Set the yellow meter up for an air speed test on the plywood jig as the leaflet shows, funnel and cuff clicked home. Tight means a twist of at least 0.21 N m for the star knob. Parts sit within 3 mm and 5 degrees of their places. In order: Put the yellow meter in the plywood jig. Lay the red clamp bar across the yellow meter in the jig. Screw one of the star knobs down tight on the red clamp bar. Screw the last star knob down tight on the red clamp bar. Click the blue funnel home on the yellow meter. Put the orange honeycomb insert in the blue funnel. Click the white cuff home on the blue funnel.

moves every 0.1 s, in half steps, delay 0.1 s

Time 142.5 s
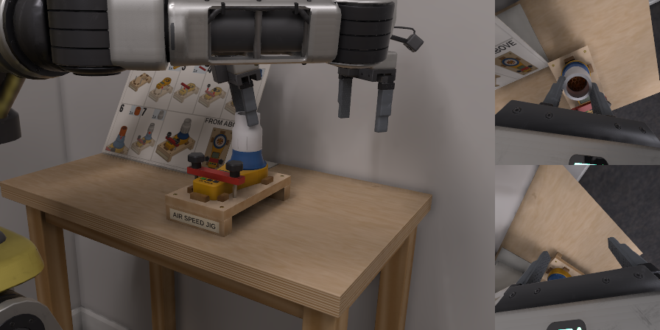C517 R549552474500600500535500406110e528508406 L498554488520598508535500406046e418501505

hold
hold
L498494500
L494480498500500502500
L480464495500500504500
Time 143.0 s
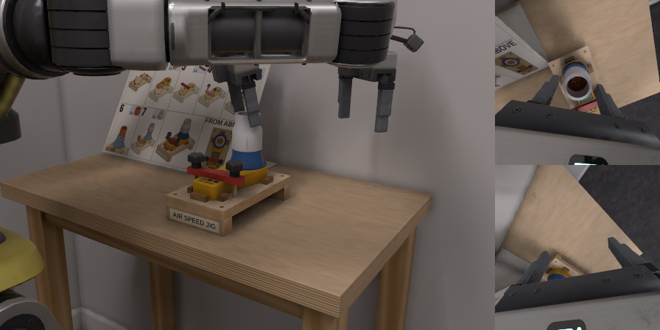C517 R549552474500600500535500406110e528508406 L498554488520598508535500406068e418501505

L450454486498500508500
L421456477496500510500
L397466471496500512500
L385476468494500514540
L381478468493500516540
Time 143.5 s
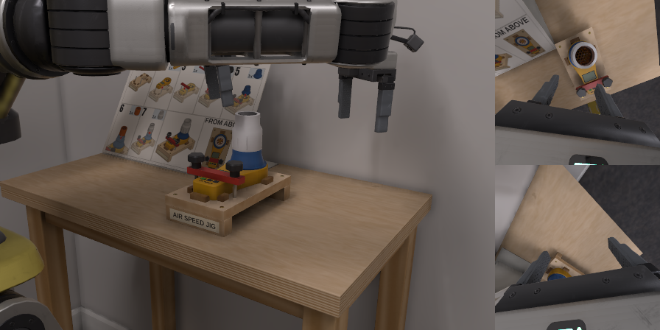C517 R549552474500600500535500406110e528508406 L483544483514599506535500406068e410494511

L383482468493500516540
L387486468495500516540
L405494473496500512540
L441508482496500508540
L470516491498500506518
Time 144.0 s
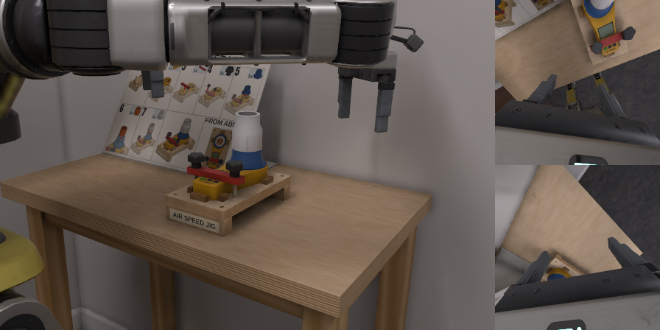C517 R549552474500600500535500406110e528508406 L453539475502600501535500406092e396491520

L490512498
L498504500
hold
hold
hold
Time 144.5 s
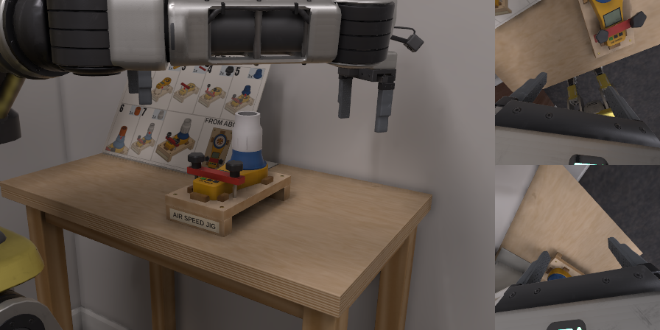C517 R549552474500600500535500406110e528508406 L450541474500600501535500406110e395492521

hold
hold
hold
hold
hold
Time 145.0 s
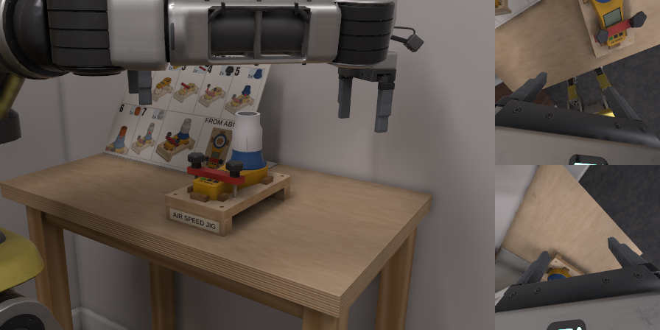C517 R549552474500600500535500406110e528508406 L450542474500600500535500406110e395492521

done
